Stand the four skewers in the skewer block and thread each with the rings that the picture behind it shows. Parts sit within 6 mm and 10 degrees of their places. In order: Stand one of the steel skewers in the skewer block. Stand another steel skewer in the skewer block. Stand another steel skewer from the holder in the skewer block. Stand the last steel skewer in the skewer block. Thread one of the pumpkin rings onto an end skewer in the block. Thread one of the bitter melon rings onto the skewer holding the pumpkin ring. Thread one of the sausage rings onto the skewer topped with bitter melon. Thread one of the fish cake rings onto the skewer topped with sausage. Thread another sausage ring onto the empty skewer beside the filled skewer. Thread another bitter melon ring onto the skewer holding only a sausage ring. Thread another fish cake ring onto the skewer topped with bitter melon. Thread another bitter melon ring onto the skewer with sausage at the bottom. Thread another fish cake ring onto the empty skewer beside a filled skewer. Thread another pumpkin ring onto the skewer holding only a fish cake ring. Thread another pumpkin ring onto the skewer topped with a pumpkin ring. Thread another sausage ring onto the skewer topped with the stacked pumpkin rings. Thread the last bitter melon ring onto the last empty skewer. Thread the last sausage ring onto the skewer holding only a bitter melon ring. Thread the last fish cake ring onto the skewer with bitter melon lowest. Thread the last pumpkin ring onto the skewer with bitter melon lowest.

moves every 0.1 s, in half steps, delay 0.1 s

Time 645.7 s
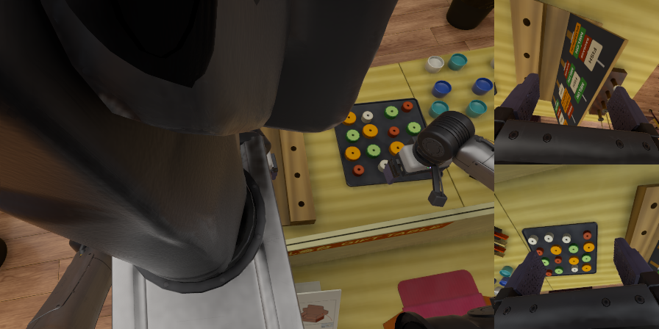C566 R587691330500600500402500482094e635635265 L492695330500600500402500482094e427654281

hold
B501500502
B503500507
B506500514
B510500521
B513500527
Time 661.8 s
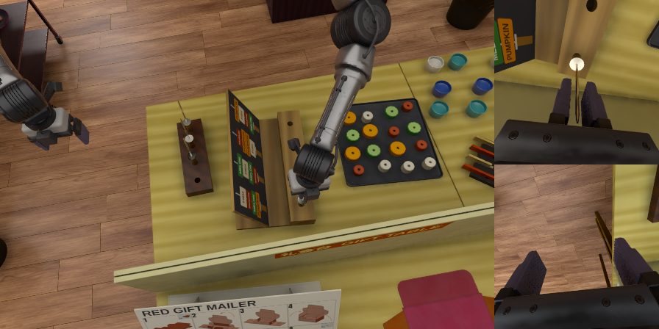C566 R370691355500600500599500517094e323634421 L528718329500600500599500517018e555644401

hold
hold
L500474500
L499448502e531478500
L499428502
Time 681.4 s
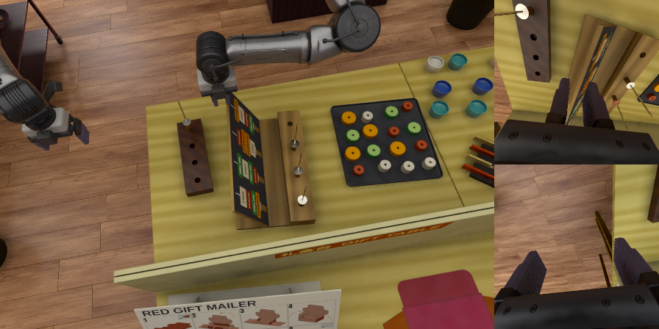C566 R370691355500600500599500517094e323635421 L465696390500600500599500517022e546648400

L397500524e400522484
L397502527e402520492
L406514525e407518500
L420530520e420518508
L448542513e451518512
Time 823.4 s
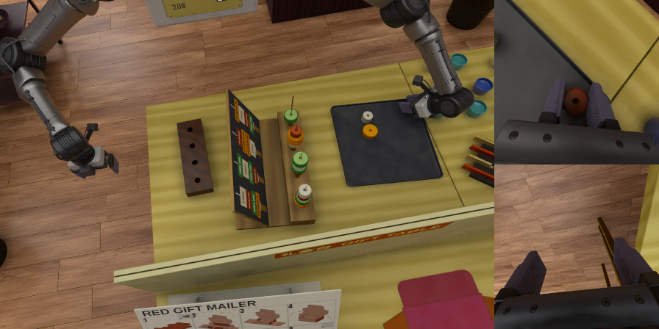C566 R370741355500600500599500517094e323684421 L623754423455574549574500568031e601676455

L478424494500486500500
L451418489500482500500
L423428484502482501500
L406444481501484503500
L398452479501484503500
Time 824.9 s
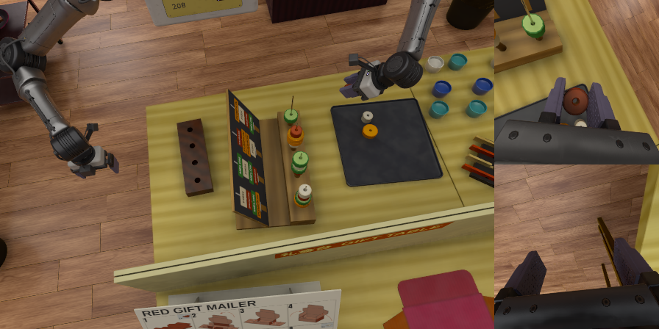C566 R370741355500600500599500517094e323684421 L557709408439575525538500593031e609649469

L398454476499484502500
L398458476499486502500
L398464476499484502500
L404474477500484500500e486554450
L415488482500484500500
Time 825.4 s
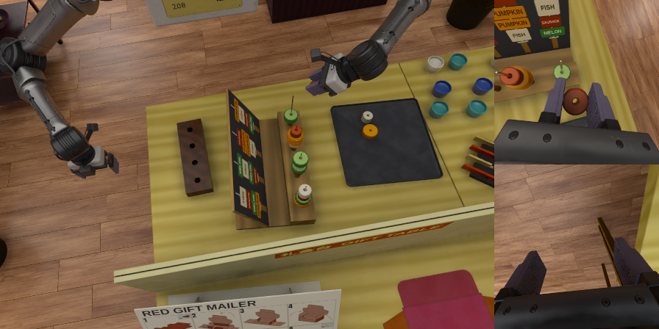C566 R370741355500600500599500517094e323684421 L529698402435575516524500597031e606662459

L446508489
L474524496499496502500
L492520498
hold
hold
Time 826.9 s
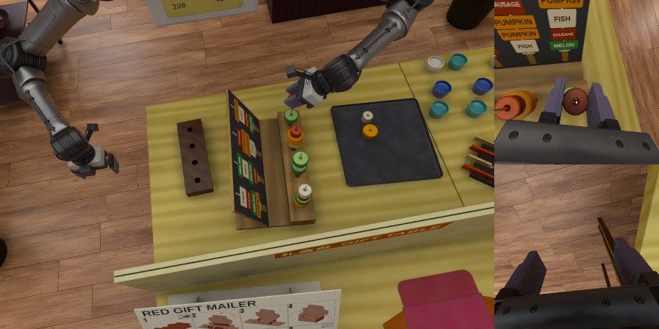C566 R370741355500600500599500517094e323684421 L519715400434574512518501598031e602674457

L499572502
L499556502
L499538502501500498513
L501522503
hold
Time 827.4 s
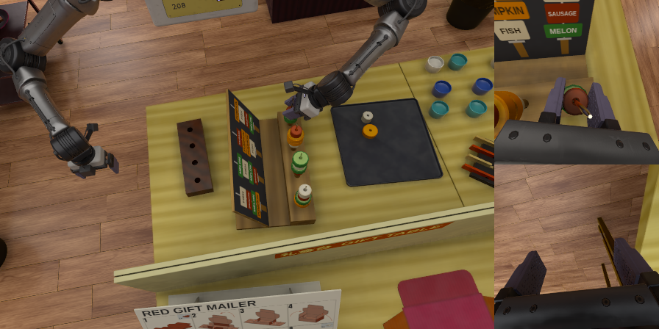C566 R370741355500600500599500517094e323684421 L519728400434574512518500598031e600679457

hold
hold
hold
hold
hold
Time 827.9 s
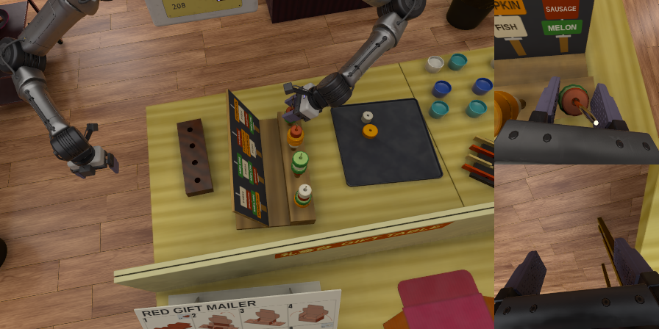C566 R370741355500600500599500517094e323684421 L519729400434574512518500598044e599679457

L525496494
L553494490
L580494487
L591496492500502500500
L589502500500512500500
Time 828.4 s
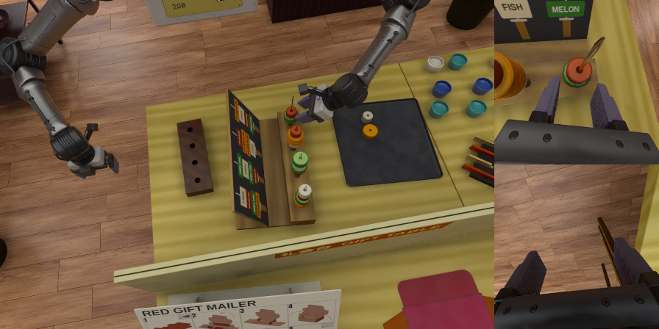C566 R370741355500600500599500517094e323684421 L534728398434574512518500598044e603672461

L579510508500526500500
L574516516500534500500
L574520521500536500500
L573522525500536500500
L573524525501536498500
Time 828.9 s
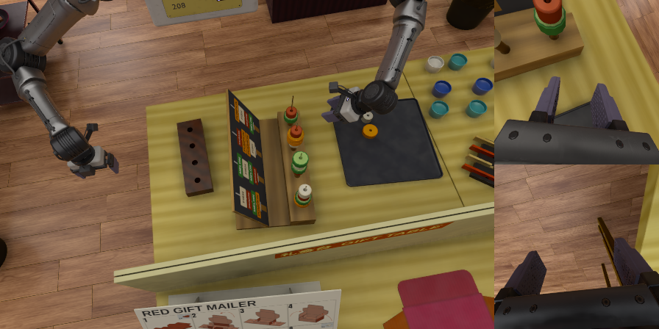C566 R370741355500600500599500517094e323684421 L555732402440574530546501589044e604668462

L574524524501536498500
L573522523500536500500
L574522524500536500500
L575524522501536498500
L575530522501536498500
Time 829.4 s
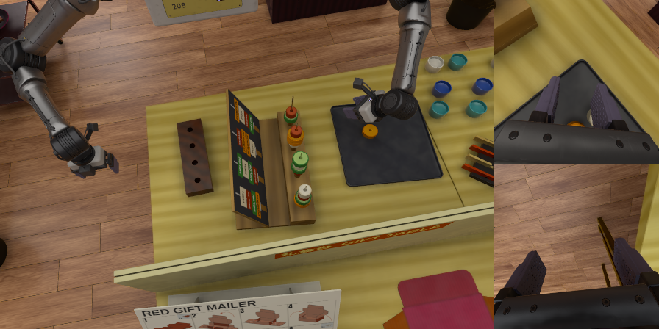C566 R370741355500600500599500517094e323684421 L575738409453574549572500569044e604669460

L571534522500536500500
L555536517498534499500
L536534510499532497500
L514522504501520498500
L502508501
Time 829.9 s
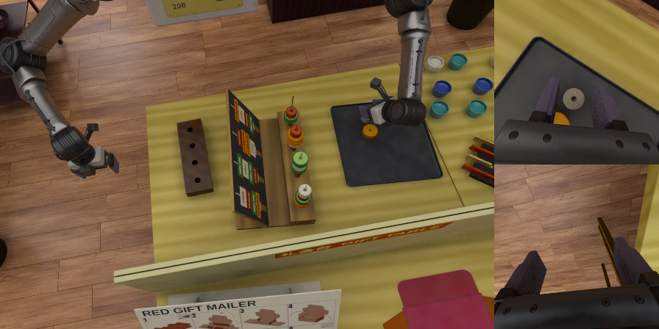C566 R370741355500600500599500517094e323684421 L588746413469574560589500546044e602673457

hold
hold
L500518500498500499500
L500534500498500499495
L499540502
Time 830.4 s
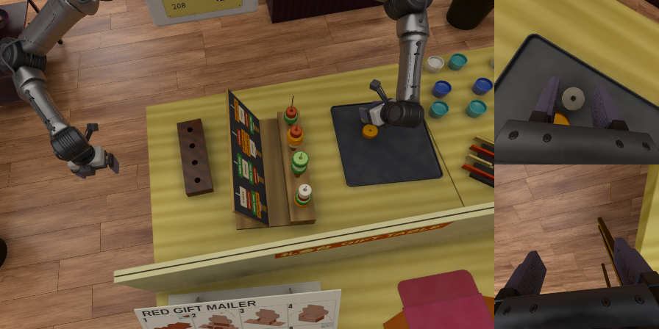C566 R370741355500600500599500517094e323684421 L588750413469574559589500546044e602675456

L500536500
L500522500
L500508500
hold
L500500500500500500486
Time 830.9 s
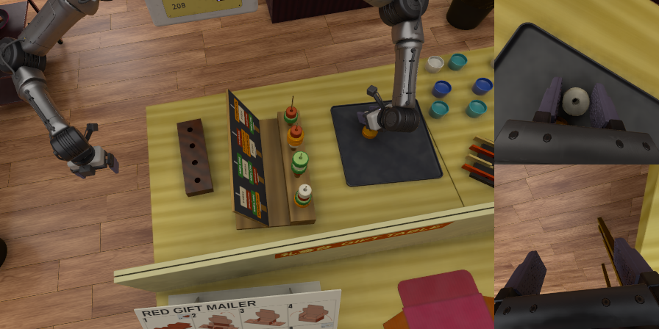C566 R370741355500600500599500517094e323684421 L588755413469574559589500546039e600678455

hold
hold
hold
hold
hold
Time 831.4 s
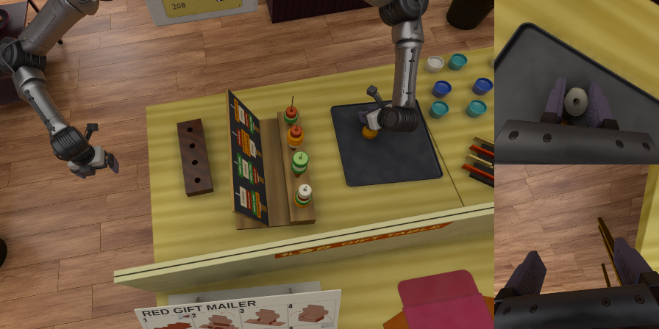C566 R370741355500600500599500517094e323684421 L588755413469574559589500546029e600678455

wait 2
L500474500500494500500
L497446498500486500500
L484424495500478500500
L466416494502472501500
L441420490502470501500
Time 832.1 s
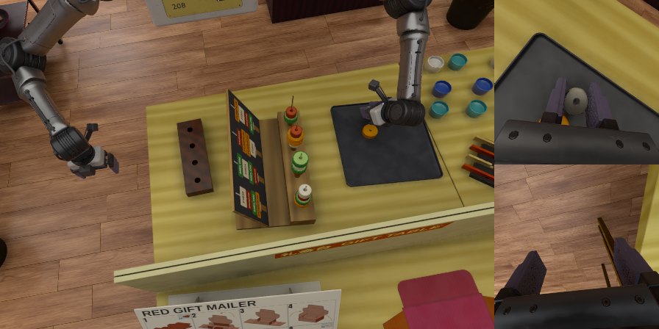C566 R370741355500600500599500517094e323684421 L585742412463575555582500557029e604669460

L424428487499470502500
L416434485499470502500
L416436485502470501500
L416436485502472501500
L414436484499472502500
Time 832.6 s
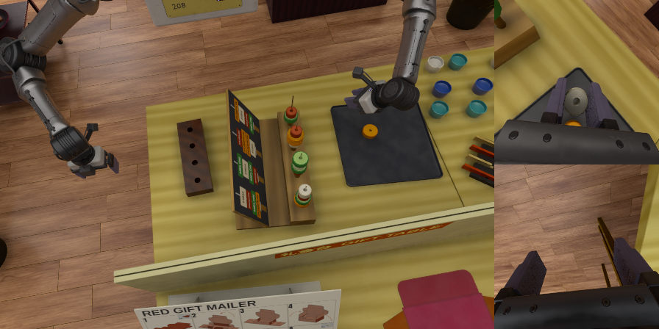C566 R370741355500600500599500517094e323684421 L565724409449575543564499577029e607661464

L414436484499470502500
L415436482499470502500
L417438483499472502500e502490489
L414438484499474502500
L413444482502474501500
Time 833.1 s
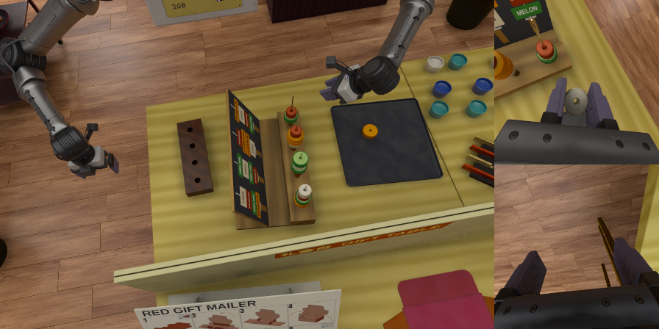C566 R370741355500600500599500517094e323684421 L542706404440575528542500591029e607659462

L408452482502472501500
L413468482499472502500
L428488485499474502500
L454510491499482502500
L477522496
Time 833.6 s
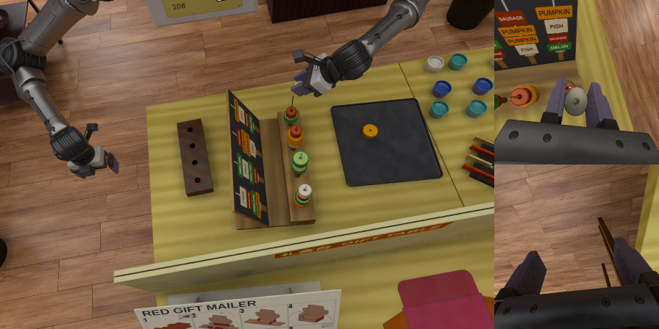C566 R370741355500600500599500517094e323684421 L521698400434574513519500598029e605667455

L492518498
hold
hold
hold
L502506501
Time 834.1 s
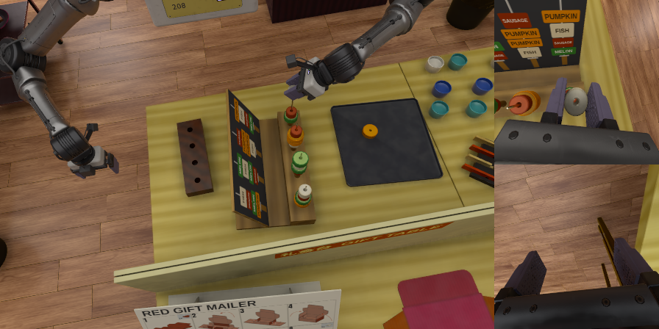C566 R370741355500600500599500517094e323684421 L519701400434574512518500598029e604668455

L502512501
L500518500
L500520500
L500530500
L500542500
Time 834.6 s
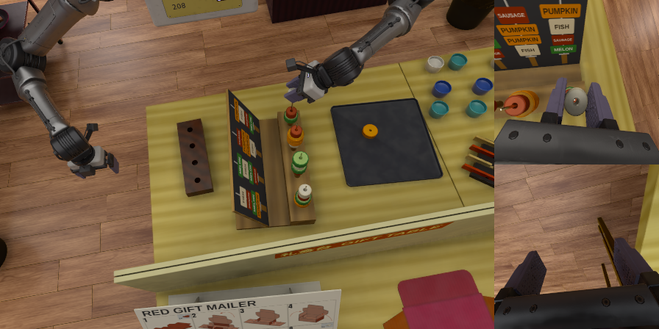C566 R370741355500600500599500517094e323684421 L519706400434574512518500598029e604670456

L499554502
L499560502
L499560502
L499554502
L499544502
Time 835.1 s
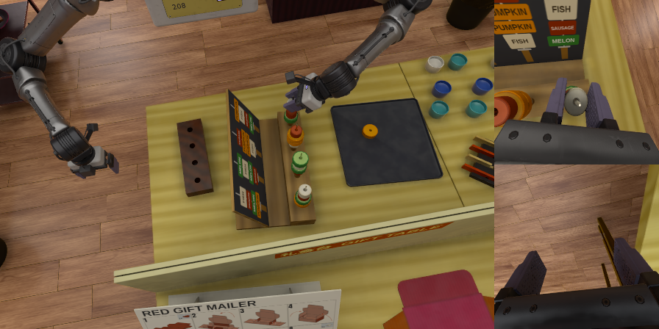C566 R370741355500600500599500517094e323684421 L519719400434574512518500598029e601675457

L500530500501500498516
L502518501
hold
hold
hold
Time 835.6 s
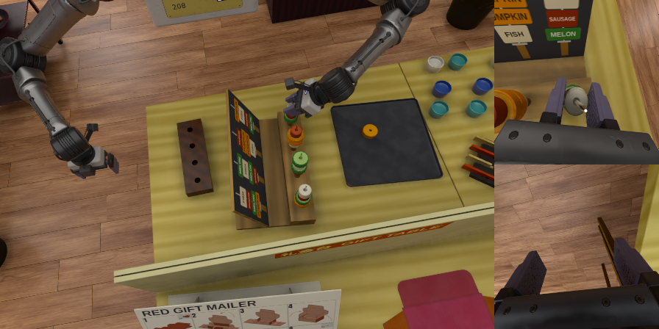C566 R370741355500600500599500517094e323684421 L519723400434574512518500598039e601677457

hold
hold
hold
hold
L526496495
L558494488
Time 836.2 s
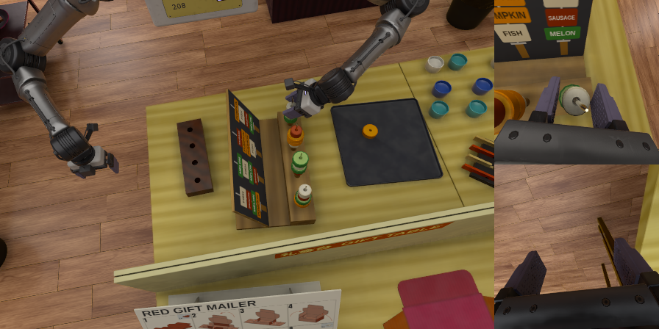C566 R370741355500600500599500517094e323684421 L519723400434574512518500598045e601676457

L588496485
L602502486500500500514
L608514490
L608528495
L606538498
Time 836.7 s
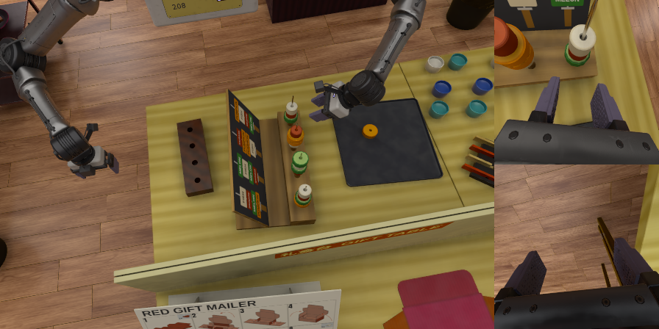C566 R370741355500600500599500517094e323684421 L545725397434574512518500598054e606665464

L602542501
L602542501
L604544502
L602546501
L595548501
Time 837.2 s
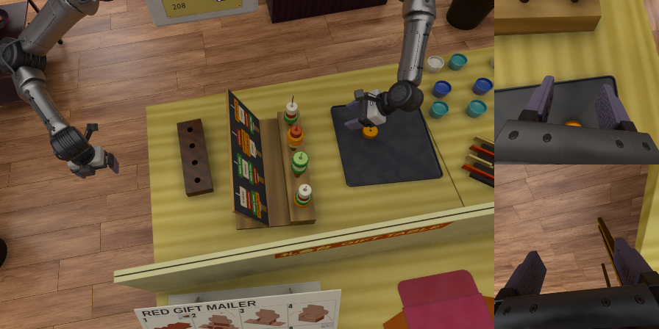C566 R370741355500600500599500517094e323684421 L573736397434574512518500598059e605666464

L572548501
L545546499
L520530498
hold
L500502500
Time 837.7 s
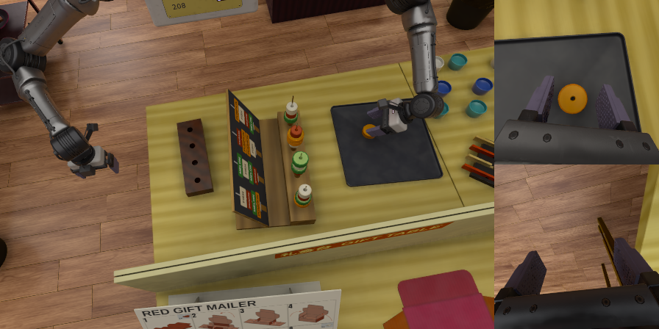C566 R370741355500600500599500517094e323684421 L587746397434574512518500598059e603672461

hold
L499504502
L500516500
L500532500500500500496
L497540501
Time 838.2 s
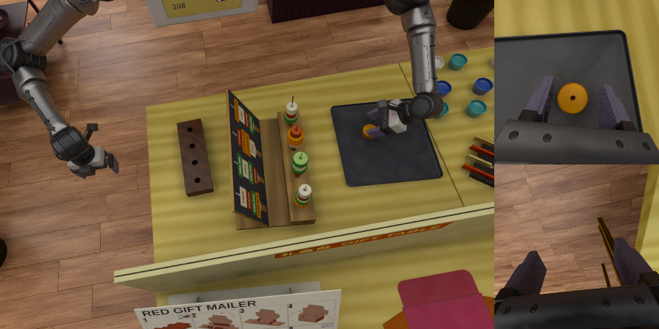C566 R370741355500600500599500517094e323684421 L588748397434574512518500598059e602674460

L497536501
L499522502
L500508500
hold
L500500500500500500494
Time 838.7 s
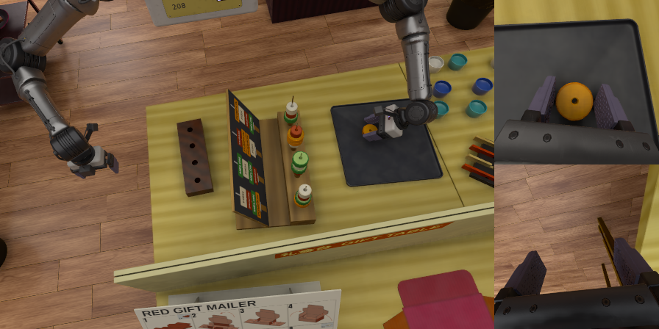C566 R370741355500600500599500517094e323684421 L587755397434574512518500598055e600678459

hold
L500500500500500500494
hold
L500500500500500500494
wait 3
L500474500
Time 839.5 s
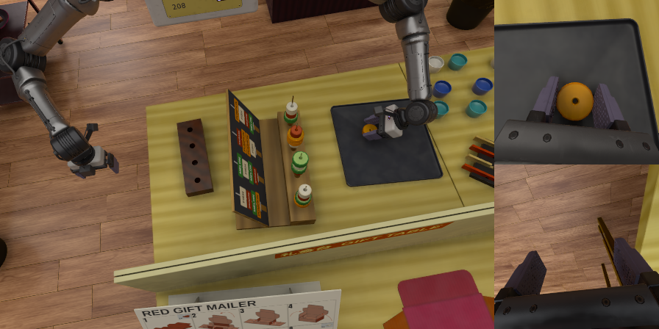C566 R370741355500600500599500517094e323684421 L587755397434574512518500598048e600678459

L497446498
L487424499
L468414502e524436526
L444418504e522438522
L426428502
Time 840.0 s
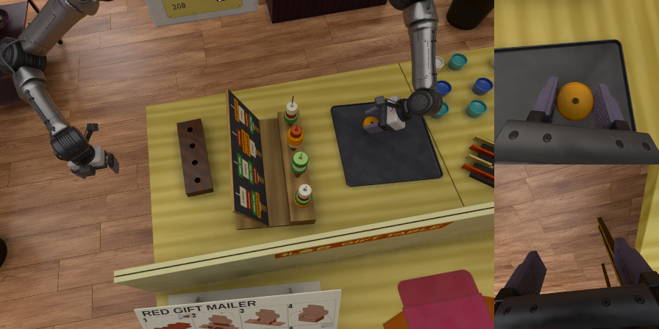C566 R370741355500600500599500517094e323684421 L582738397435575512518500598048e606664465

L417436502
L416436503
L416436503
L417436502
L417436502
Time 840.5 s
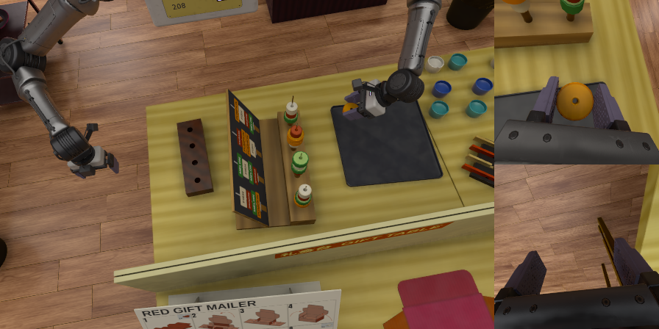C566 R370741355500600500599500517094e323684421 L560720398435575512518500598048e608656467

L416436503
L416436503
L416438503
L412444503
L412454503
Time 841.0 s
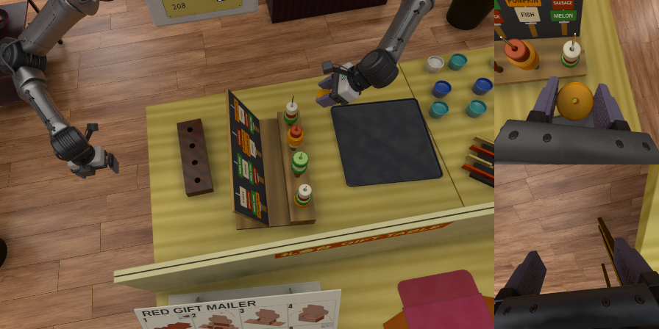C566 R370741355500600500599500517094e323684421 L537703399435575512518500598048e607658463

L416470503
L428488503
L452510502
L477522500
L494518499
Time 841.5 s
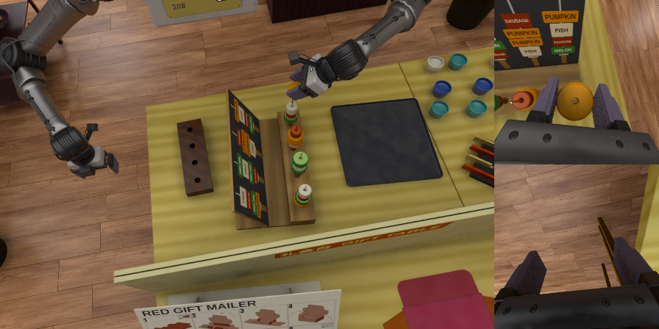C566 R370740355500600500599500517094e323684421 L519699400434574512518500598048e604669455

hold
hold
L502500501
hold
L499506502
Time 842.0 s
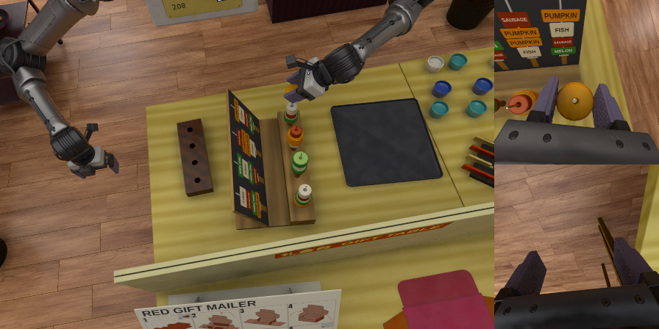C566 R370741355500600500599500517094e323684421 L519701400434574512518500598048e604669455

L499510502
L500516500
L500522500
L500534500
L500544500
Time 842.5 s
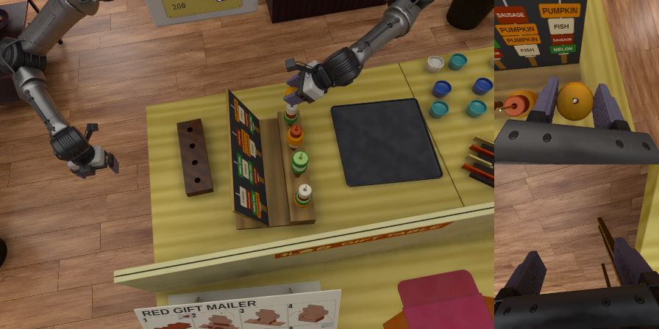C566 R370741355500600500599500517094e323684421 L519706400434574512518500598048e603671456

L499552502
L498552503
L499542502
L500530500500498500512
L500518500
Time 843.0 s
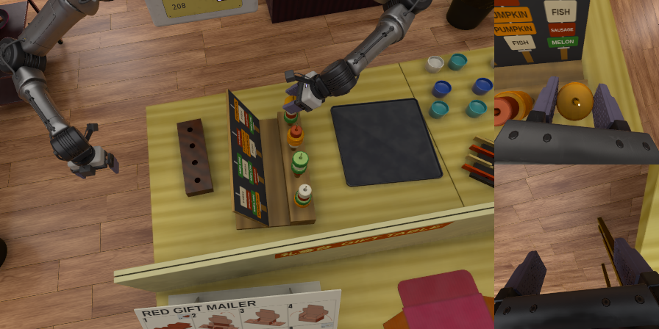C566 R370741355500600500599500517094e323684421 L519716400434574512518500598048e602675457

hold
hold
hold
hold
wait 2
L524496496
